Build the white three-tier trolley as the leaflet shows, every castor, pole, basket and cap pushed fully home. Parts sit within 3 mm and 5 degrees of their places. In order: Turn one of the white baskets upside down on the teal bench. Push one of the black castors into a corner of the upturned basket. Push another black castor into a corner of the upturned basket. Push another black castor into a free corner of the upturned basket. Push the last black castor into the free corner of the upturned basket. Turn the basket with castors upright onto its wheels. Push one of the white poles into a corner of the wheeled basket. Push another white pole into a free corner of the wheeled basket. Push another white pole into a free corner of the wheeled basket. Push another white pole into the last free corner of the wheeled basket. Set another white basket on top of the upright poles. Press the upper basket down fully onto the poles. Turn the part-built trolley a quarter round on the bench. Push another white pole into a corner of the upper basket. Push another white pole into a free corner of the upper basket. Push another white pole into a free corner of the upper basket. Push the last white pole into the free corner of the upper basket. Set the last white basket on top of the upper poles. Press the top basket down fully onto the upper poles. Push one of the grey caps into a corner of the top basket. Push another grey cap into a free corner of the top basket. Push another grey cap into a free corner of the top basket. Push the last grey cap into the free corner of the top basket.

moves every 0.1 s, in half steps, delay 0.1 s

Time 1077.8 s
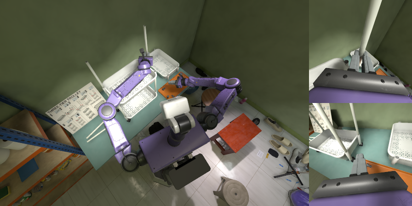C564 R525765433415545527530500595000e621690372 L481687443503534594600500497013e431672323

hold
hold
L485502507e494512501
L470506515
L449512528
L436514535
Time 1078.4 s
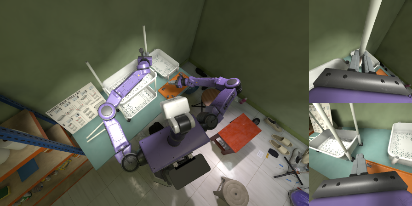C564 R525765433415545527530500595000e621690372 L479687444503534594600500497013e430673323

L435516533
L447516526
L467516516
L483514507
L493514503
